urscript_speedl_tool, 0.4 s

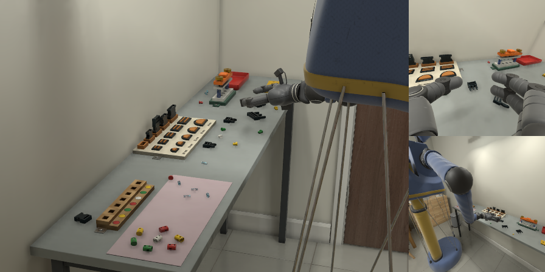R 159 626 2037, -72 29 63, 65 -3 76, 57, tips 0 -40 165, 15 39 167, -15 40 167. Base. Camera 722, 0 35 94, 100 -1 0

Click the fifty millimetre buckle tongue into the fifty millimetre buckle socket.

speedl(in_tool([-0.006, 0.021, 0.019, 0.00, -0.45, -0.38]), a=5)
rq_move(157)
set_thumb([0.000, -0.002, 0.003])
set_index([0.000, 0.002, 0.003])
set_middle([0.000, 0.000, 0.000])
set_base([0.000, -0.001, 0.003])
